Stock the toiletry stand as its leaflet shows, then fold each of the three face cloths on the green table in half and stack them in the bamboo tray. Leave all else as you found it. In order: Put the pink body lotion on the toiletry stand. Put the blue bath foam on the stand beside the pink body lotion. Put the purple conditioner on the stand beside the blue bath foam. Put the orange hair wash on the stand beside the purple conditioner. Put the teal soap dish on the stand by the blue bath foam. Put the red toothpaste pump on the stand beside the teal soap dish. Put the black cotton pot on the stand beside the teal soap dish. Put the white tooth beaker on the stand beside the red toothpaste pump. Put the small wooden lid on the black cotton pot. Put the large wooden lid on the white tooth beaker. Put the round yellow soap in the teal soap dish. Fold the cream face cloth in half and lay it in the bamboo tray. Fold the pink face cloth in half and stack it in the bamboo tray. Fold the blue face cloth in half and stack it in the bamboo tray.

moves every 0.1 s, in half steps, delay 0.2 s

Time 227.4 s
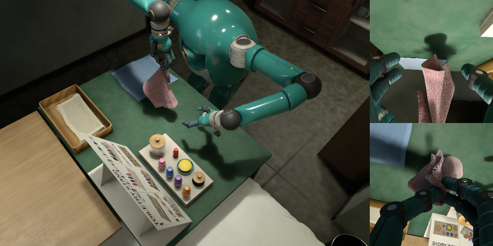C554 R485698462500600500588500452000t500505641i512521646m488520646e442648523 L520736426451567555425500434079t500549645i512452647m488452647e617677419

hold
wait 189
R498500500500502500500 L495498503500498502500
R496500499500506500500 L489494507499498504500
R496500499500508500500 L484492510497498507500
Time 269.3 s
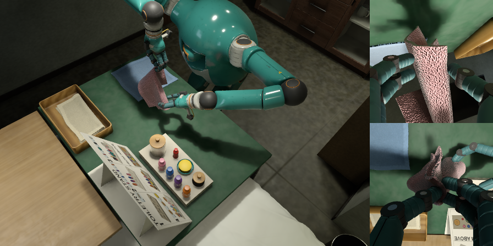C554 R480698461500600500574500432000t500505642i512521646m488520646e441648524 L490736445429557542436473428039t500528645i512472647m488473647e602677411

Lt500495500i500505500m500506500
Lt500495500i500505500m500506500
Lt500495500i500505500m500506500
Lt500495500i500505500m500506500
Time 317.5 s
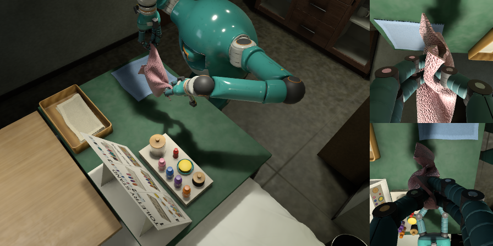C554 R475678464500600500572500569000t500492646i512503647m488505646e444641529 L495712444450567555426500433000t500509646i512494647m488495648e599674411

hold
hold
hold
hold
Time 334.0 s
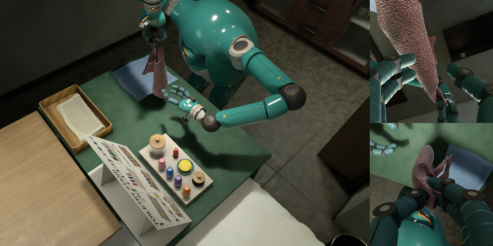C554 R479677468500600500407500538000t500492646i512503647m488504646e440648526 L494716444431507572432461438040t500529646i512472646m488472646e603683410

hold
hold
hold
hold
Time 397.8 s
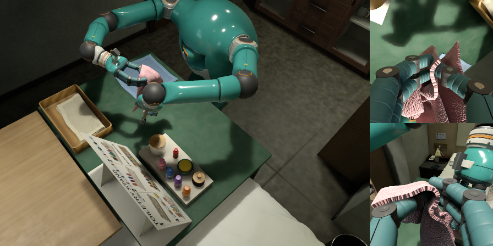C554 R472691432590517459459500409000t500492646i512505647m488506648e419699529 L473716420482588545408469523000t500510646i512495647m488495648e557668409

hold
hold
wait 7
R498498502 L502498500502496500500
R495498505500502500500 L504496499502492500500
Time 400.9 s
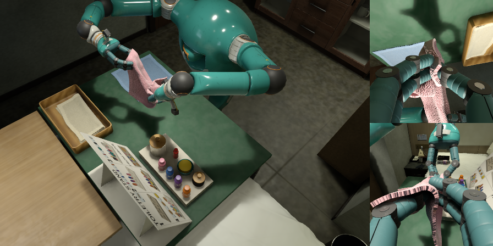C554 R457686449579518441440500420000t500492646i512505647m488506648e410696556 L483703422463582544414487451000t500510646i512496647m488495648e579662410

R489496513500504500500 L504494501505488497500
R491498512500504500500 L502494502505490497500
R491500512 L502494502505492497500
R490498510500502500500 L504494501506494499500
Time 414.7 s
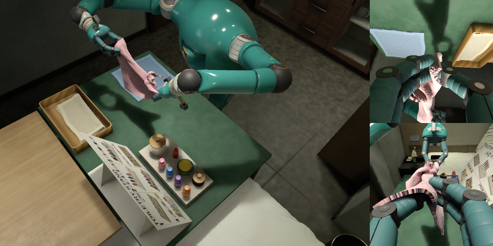C554 R444683461576518437436501423000t500492646i512505647m488506648e409694568 L486698424459579546427501432000t500510646i512496646m488495648e583661411

R473502469507486494500 L498470527509488494500
R474504469509486494500 L498470527508486492500
R476502468507486496500 L498470527506486492500e495496503
R479504472507488496500e514492435 L497472523506488492500
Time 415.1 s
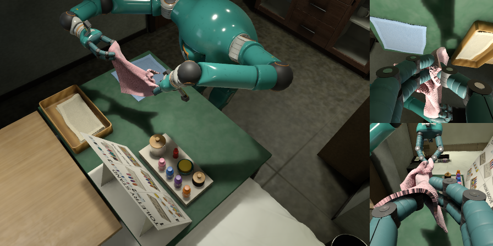C554 R439683455582517445443507418000t500492646i512505647m488506648e410695555 L486693429458578546433508426000t500510646i512496646m488495648e583658412

R484506477507490496500e515492447 L498474519506490492500
R492510481507494494500e511498459 L498474519505490495500
R498524484507496494500e508506472 L498480517505490495500
R505536485505496495500 L497478513503492493500e490498500
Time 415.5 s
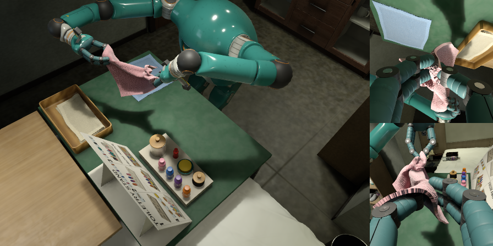C554 R435685450587517453451513414000t500492646i512505647m488506648e413694543 L485687434459579546441515421000t500510646i512496646m488495648e582657413

R507550484505496495500 L496478511503492493500e487500499
R508560482507496494500 L496482511503492493500e490498500
R512560483505496495500 L498482511503492495500e492496500
R515558486505498495500 L500484508501494496500e492498500
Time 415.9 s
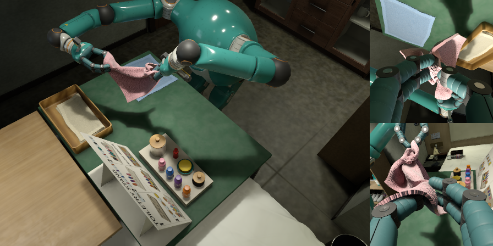C554 R436693446589516457454519413000t500492646i512505647m488506648e415699538 L485682437460580545447519418000t500509646i512496646m488495648e580656413

R518554488 L499488506501494496500e492498500
R520550489503500497500 L497492505501496496500e492500500
R525544492503500495500 L498494502500498498500
R529544493503502495500 L500496502500498498500
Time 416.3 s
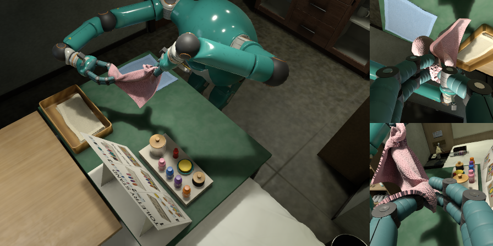C554 R439705443590514459456523413000t500492646i512505647m488506648e416705536 L484679438460581544452522415000t500509646i512496646m488495648e578656413

R533542492503504495500 L500494502500498498500
R537542494503504495500 L500494502500498498500
R542542495501506494500 L498496502500498498500
R542540495501506494500 L498496502
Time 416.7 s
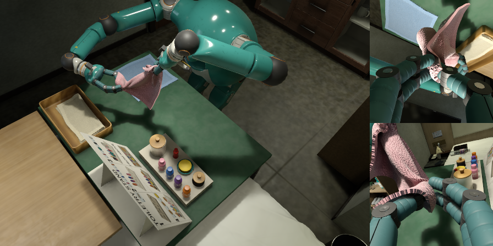C554 R446714442590511457456527414000t500492646i512505647m488506648e416712539 L484678439461582543453522415000t500509646i512496646m488495648e578655414

R538536495501504496500 L500496502500500498500
R534532494501504496500 L500498502500500498500
R530526495502504498500 L500498500
R522518497502504498500 L500498500500498498500e495506495
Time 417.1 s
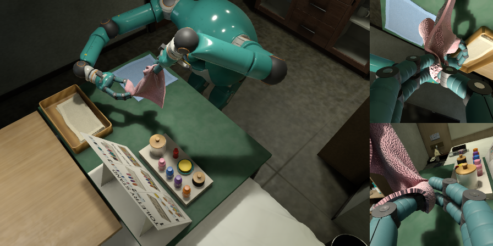C554 R455722440589508454454529416000t500492646i512505647m488506648e416719541 L484677439462582542454523414000t500509646i512496646m488495648e577655414

R514512499 Le494510493
hold
hold
hold
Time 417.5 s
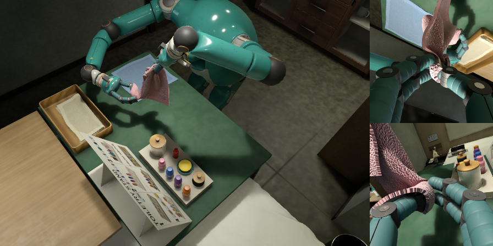C554 R459726440588507453453531417000t500492646i512505647m488506648e416721542 L484677439463583542455523414000t500509646i512496646m488495648e576656413

hold
hold
R500500500
hold
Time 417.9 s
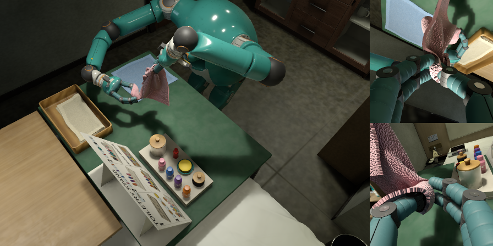C554 R459726440588507453453531417000t500492646i512505647m488506648e416721542 L484677439463583542455523414000t500509646i512496646m488495648e576656413

hold
hold
hold
Rt500520489i500485492m500483491
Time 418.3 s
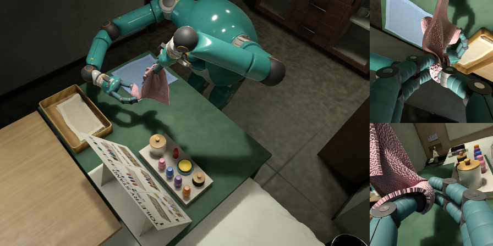C554 R459726440588507453453531417000t500492646i512505647m488506648e416721542 L484677439463583542455523414000t500509646i512496646m488495648e576656413

Rt500506495i500498496m500497496
Rt500488499i500514499m500513499
Rt500481500i500521499m500520499
Rt500479501i500522500m500521500
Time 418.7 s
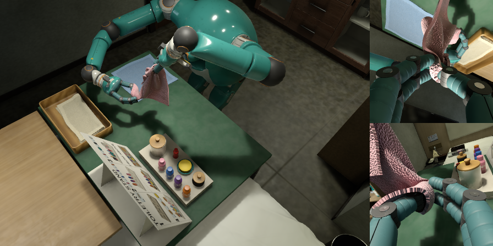C554 R459726440588507453453531417000t500492645i512506646m488507647e416721542 L484677439463583542455523414000t500509646i512496646m488495648e576656413

Rt500488501i500513501m500512501
Rt500496500i500505500
hold
Ri500499500
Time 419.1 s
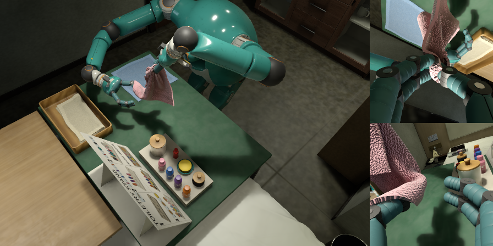C554 R459726440588507453453531417037t500472645i512527646m488526647e416721542 L484677439463583542455523414000t500509646i512496646m488495648e576656413

hold
hold
hold
hold
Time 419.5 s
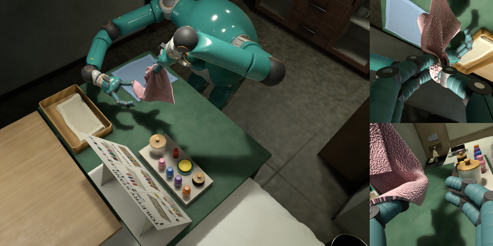C554 R459726440588507453453531417037t500472645i512526646m488527647e416721542 L484677439463583542455523414000t500509646i512496646m488495648e576656413

hold
R498498502502500500500
R493498506506502499500
R486496511510504498500
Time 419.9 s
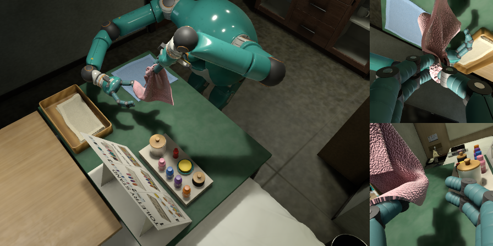C554 R459726440588507453453531417037t500472645i512526646m488527647e416721542 L484677439463583542455523414000t500509646i512496646m488495648e576656413

R479492515514506497500e486478522
R477490517516506496500
R478490519516504496500
R478492519518504496500
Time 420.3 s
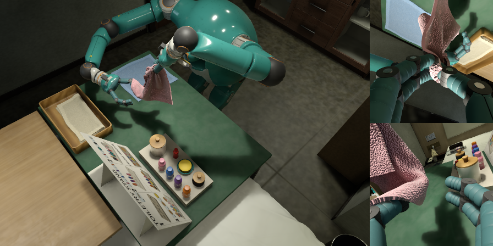C554 R456725442586509450451538422037t500472645i512526646m488527647e414717547 L484677439463583542455523414000t500509646i512496646m488495648e576656413

R475492518518506496500
R475490518516506498500
R477490517516506498500
R483492514514504497500
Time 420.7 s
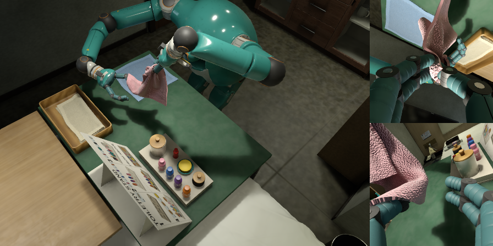C554 R451723446585514448449549429037t500472645i512526646m488527647e412713551 L484677439462583542455523414000t500509646i512496646m488495648e576656413

R486496511510502498500
R490498509506502499500
hold
hold
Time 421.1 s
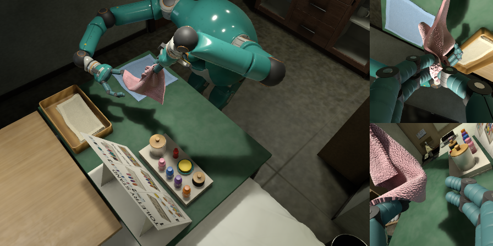C554 R447722449583517447448556435037t500472645i512526646m488527647e411710554 L484677439462583542455523414000t500509646i512496646m488495648e576656413

hold
hold
hold
hold
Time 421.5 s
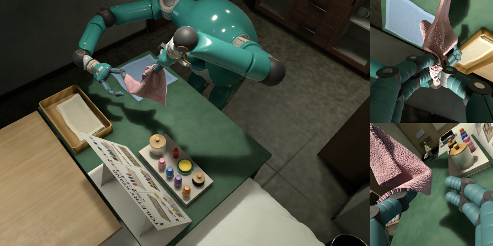C554 R447722449583517447448556436037t500472645i512526646m488527647e411710555 L484677439463583542455523414000t500509646i512496646m488495648e576656413

hold
hold
hold
hold
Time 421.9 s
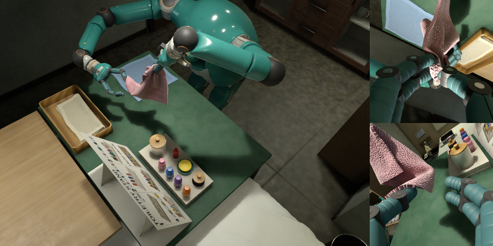C554 R447722449583517447448556436037t500472645i512526646m488527647e411710554 L484677439463583542455523414000t500509646i512496646m488495648e576656413

hold
hold
hold
hold
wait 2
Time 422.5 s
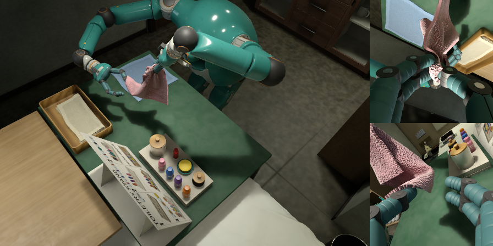C554 R447722449583517447448556436037t500472645i512526646m488527647e411710554 L484677439463583542455523414000t500509646i512496646m488495648e576656413

hold
hold
hold
hold
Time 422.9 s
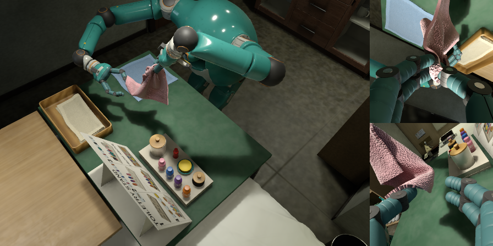C554 R447722449583517447448556436037t500472645i512526646m488527647e411710554 L484677439463583542455523414000t500509646i512496646m488495648e576656413

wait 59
R491506504498500500500
R479514509494502501500
R468524513492502502500
R463526519490504502500
R467516524491506498500e499512531
R474502529496510493500e495500542
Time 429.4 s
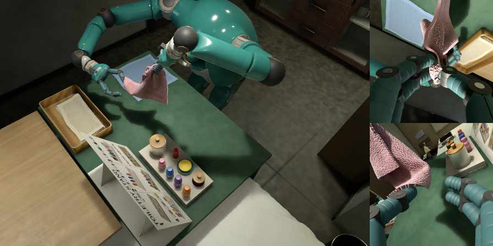C554 R442725452582516445446553434037t500472645i512526646m488527647e411714557 L484677439462583542455523414000t500509646i512496646m488495648e576656413

R486486530500514490500e495496550
R496478528504514489500
R498474527503514487500
R499476525505514487500
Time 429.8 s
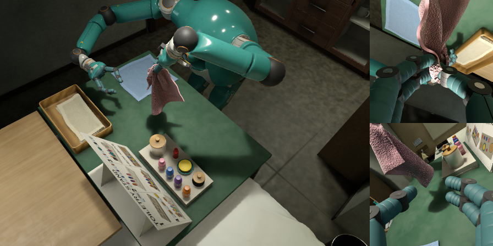C554 R437725457578510438444554438037t500472645i512526646m488527647e410713567 L484677439462583542455523414000t500509646i512496646m488495648e576656413

R499476525503514487500
R499476523504512489500
R500482518502510491500
R501488512503508493500
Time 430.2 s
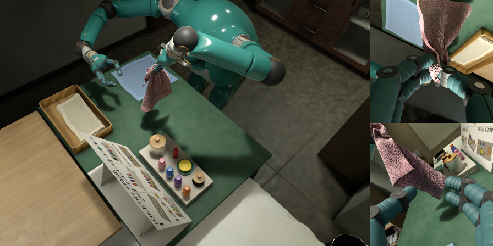C554 R437719463572505431443562445037t500472645i512526646m488527647e410711577 L484677439463583542455523414000t500509646i512496646m488495648e576656413

R499494506
hold
hold
hold
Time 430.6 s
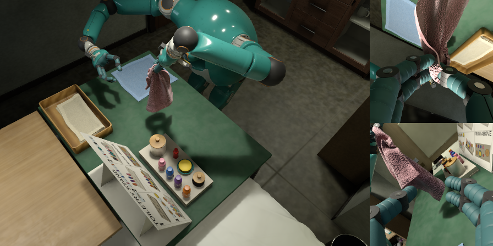C554 R436717465569504427443565449037t500472645i512526646m488527647e411710581 L484677439462583542455523414000t500509646i512496646m488495648e576656413

hold
hold
hold
hold
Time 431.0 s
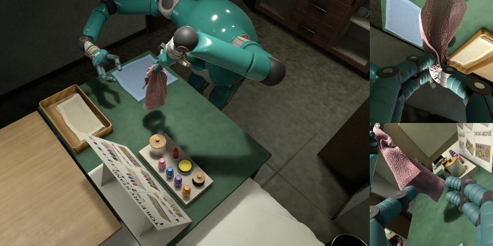C554 R436717465569504428443564449037t500472645i512526646m488527647e411710581 L484677439463583542455523414000t500509646i512496646m488495648e576656413

hold
hold
hold
hold
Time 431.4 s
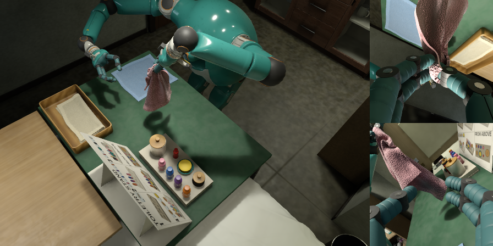C554 R436717465569504428443564449037t500472645i512526646m488527647e411710581 L484677439463583542455523414000t500509646i512496646m488495648e576656413

hold
hold
hold
hold
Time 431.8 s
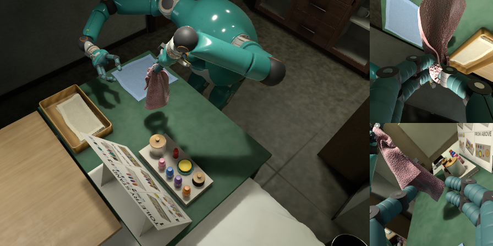C554 R436717465569504428443564449037t500472645i512526646m488527647e411710581 L484677439463583542455523414000t500509646i512496646m488496648e576656413

hold
hold
hold
hold
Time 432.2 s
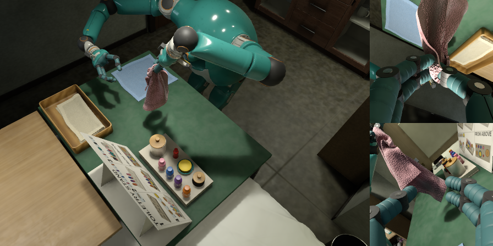C554 R436717465569504428443564449037t500472645i512526646m488527647e411710581 L484677439463583542455523414000t500509646i512496646m488496648e576656413

hold
hold
hold
hold
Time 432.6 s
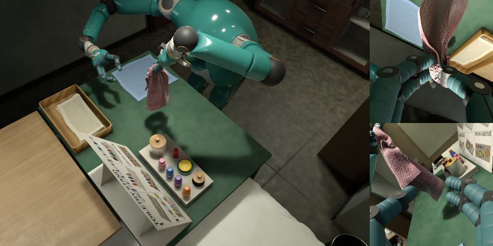C554 R436717465569504428443564449037t500472645i512526646m488527647e411710581 L484677439463583542455523414000t500509646i512496646m488496648e576656413

hold
hold
hold
hold
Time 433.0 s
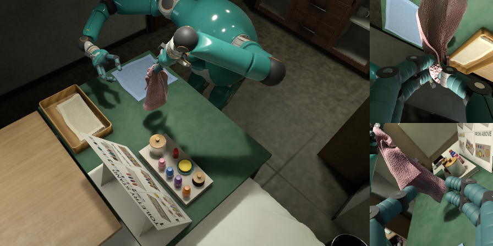C554 R436717465569504428443564449037t500472645i512526646m488527647e411710581 L484677439463583542455523414000t500509646i512496646m488496648e576656413

hold
hold
hold
hold
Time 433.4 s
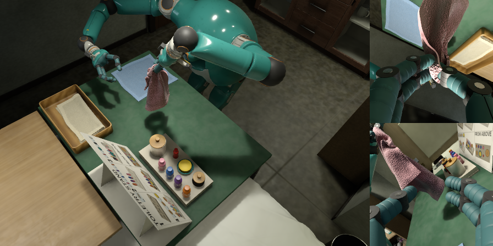C554 R436717465569504428443564449037t500472645i512526646m488527647e411710581 L484677439463583542455523414000t500509646i512496646m488495648e576656413

hold
hold
hold
hold
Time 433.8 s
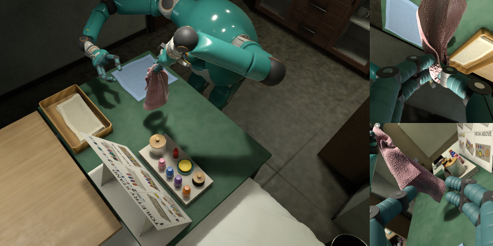C554 R436717465569504428443564449037t500472645i512526646m488527647e411710581 L484677439463583542455523414000t500509646i512496646m488496648e576656413

hold
hold
hold
hold
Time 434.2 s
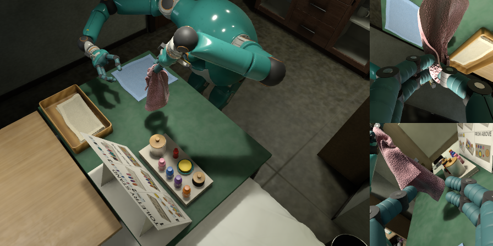C554 R436717465569504428443564449037t500472645i512526646m488527647e411710581 L484677439463583542455523414000t500509646i512496646m488496648e576656413

hold
hold
hold
hold
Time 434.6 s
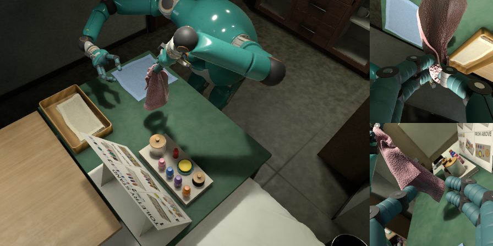C554 R436717465569504428443564449037t500472645i512526646m488527647e411710581 L484677439463583542455523414000t500509646i512496646m488496648e576656413

hold
hold
hold
hold
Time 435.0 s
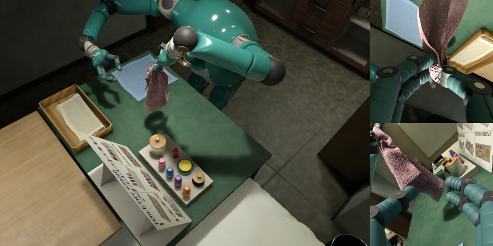C554 R436717465569504428443564449037t500472645i512526646m488527647e411710581 L484677439463583542455523414000t500509646i512496646m488496648e576656413

hold
hold
hold
hold
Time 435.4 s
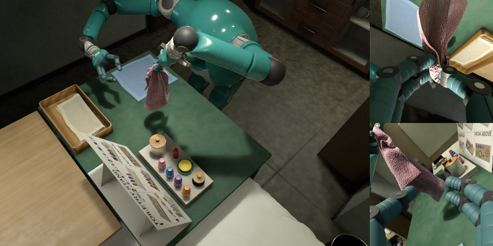C554 R436717465569504428443564449037t500472645i512526646m488527647e411710581 L484677439463583542455523414000t500509646i512496646m488496648e576656413

hold
hold
hold
hold
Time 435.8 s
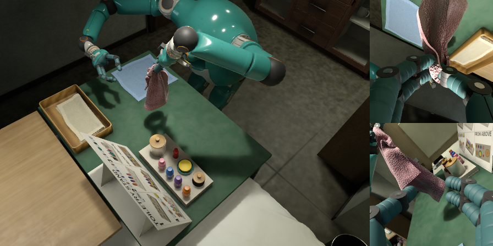C554 R436717465569504428443564449037t500472645i512526646m488527647e411710581 L484677439463583542455523414000t500509646i512496646m488496648e576656413

hold
hold
hold
hold
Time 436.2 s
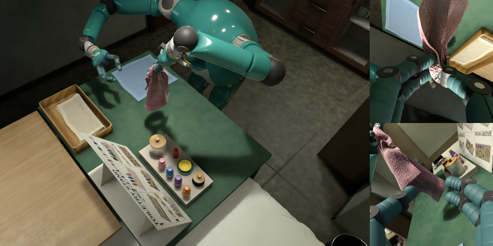C554 R436717465569504428443564449037t500472645i512526646m488527647e411710581 L484677439463583542455523414000t500509646i512497646m488496648e576656413

hold
hold
hold
hold
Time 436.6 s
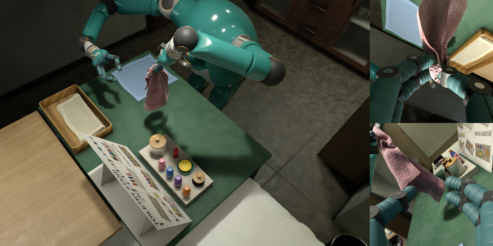C554 R436717465569504428443564449037t500472645i512526646m488527647e411710581 L484677439463583542455523414000t500509646i512497646m488496648e576656413

hold
hold
hold
hold
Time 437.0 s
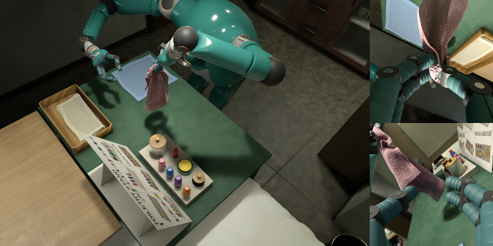C554 R436717465569504428443564449037t500472645i512526646m488527647e411710581 L484677439463583542455523414000t500509646i512497646m488496648e576656413

hold
hold
hold
hold
hold
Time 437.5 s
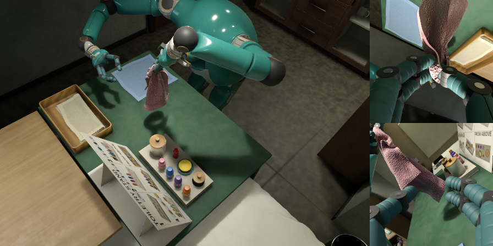C554 R436717465569504428443564449037t500472645i512526646m488527647e411710581 L484677439463583542455523414000t500509646i512497646m488496648e576656413

hold
L500500500498502500500
R502500500503498497500
R502500500506498492500 L502500500498504500500
